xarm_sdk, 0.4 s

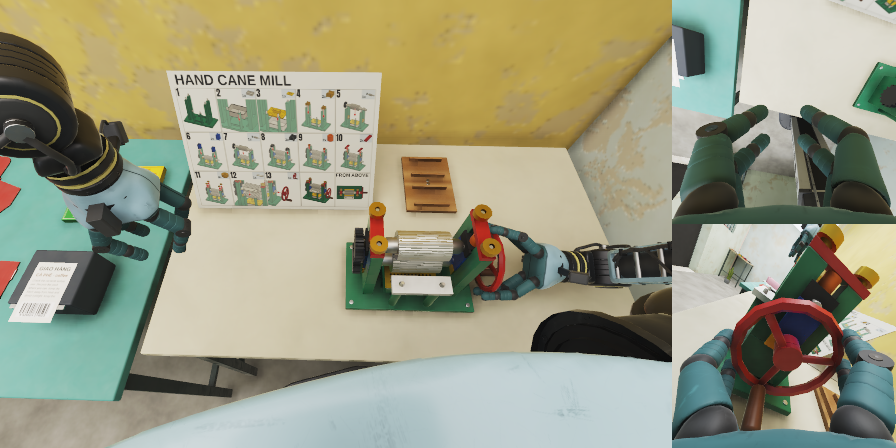R 277 -349 98, 28 96 1, 76 -23 61, 108, tips 19 -59 132, 19 66 130, -19 68 130, -19 -62 131. L 362 170 275, -1 0 -100, 0 -100 0, 32, tips 19 24 131, 19 -24 131, -19 -24 131, -19 24 131. Base. Camera 117 -15 650, 48 -12 -87, -23 -97 0
right.set_servo_cartesian([277.0, -348.8, 97.5, 89.2, -52.7, 164.2])
right.set_gripper_position(822)
right.move_thumb(18.9, -58.7, 131.8)
right.move_index(18.6, 65.5, 130.1)
right.move_middle(-18.6, 67.8, 129.7)
right.move_ring(-18.6, -62.1, 131.4)
left.set_servo_cartesian([361.8, 169.6, 274.9, -179.8, 0.3, -0.2])
left.set_gripper_position(247)
left.move_thumb(18.6, 24.5, 131.4)
left.move_index(18.6, -24.2, 131.0)
left.move_middle(-18.6, -23.9, 131.2)
left.move_ring(-18.6, 24.0, 131.0)
base.move(0.0, 0.0, 0.0)

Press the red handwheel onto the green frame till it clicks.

right.set_servo_cartesian([276.1, -351.8, 98.2, 89.2, -52.8, 164.6])
right.set_gripper_position(697)
right.move_thumb(18.9, -11.1, 130.7)
right.move_index(18.6, -10.3, 120.0)
right.move_middle(-18.6, -12.2, 119.7)
right.move_ring(-18.6, 12.6, 119.3)
left.set_servo_cartesian([362.0, 169.0, 274.9, -179.7, 0.3, -0.2])
left.set_gripper_position(250)
left.move_index(18.6, -24.5, 131.1)
left.move_middle(-18.6, -23.3, 130.8)
left.move_ring(-18.6, 24.1, 130.9)
